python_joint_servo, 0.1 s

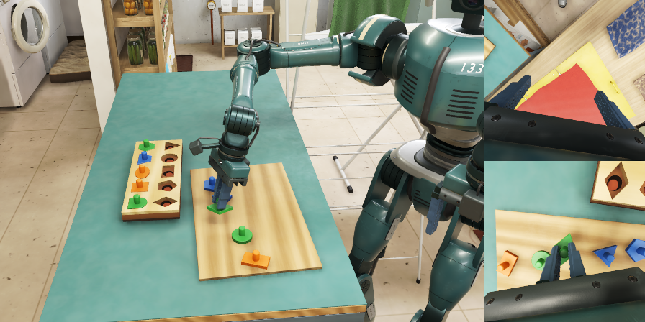R joints 84 47 -92 90 -108 77 63, 556 -266 81, 25 -8 -97, -29 -96 1, 15. L joints 103 50 -89 94 -80 101 -134, 479 254 240, 0 0 -100, 0 100 0, 110. Torso joints 444. Base. Camera 1133 421 755, -58 -62 -53, -73 69 0
right.servo_j([1.467, 0.816, -1.603, 1.574, -1.879, 1.344, 1.096])
right.gripper.move(0.015)
left.servo_j([1.801, 0.864, -1.547, 1.649, -1.404, 1.755, -2.338])
left.gripper.move(0.110)
torso.move(0.444)
base.move(0.000, 0.000, 0.000)

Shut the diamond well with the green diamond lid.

right.servo_j([1.459, 0.855, -1.584, 1.444, -1.837, 1.299, 0.882])
right.gripper.move(0.011)
